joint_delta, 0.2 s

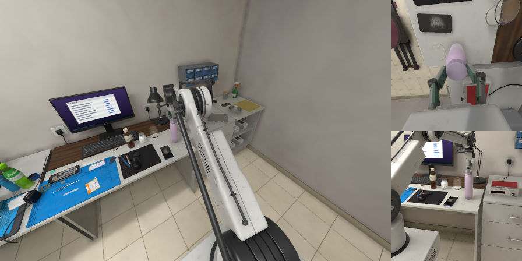R joints 12 63 107 0 90 73, 901 -183 226, 0 0 -100, 100 9 0, 49. Torso joints 361. Camera 48 153 801, 67 -44 -60, -55 -84 0

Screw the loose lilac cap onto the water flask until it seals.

R500521509502505630491 T499
